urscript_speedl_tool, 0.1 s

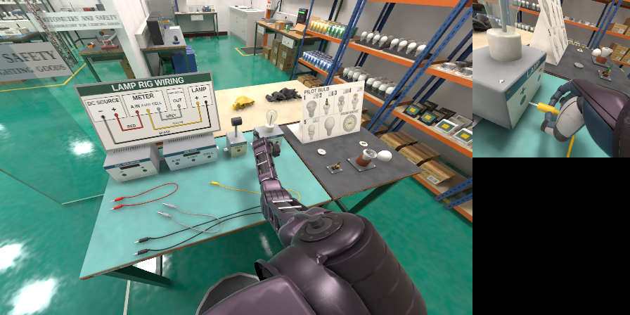R 177 604 598, -11 88 45, 97 -1 24, 2, tips 15 28 90, 17 48 91, 5 38 52, -9 36 46, -19 35 42. Base. Camera 1440, 0 74 68, 100 0 0

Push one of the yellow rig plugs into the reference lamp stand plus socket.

speedl(in_tool([0.002, 0.002, -0.002, 0.00, -0.02, -0.04]), a=5)
rq_move(255)
set_thumb([0.000, 0.000, 0.000])
set_index([0.000, 0.000, 0.000])
set_middle([0.000, 0.000, 0.000])
set_ring([0.000, 0.000, 0.000])
set_little([0.000, 0.000, 0.000])
set_base([0.000, 0.000, 0.00])
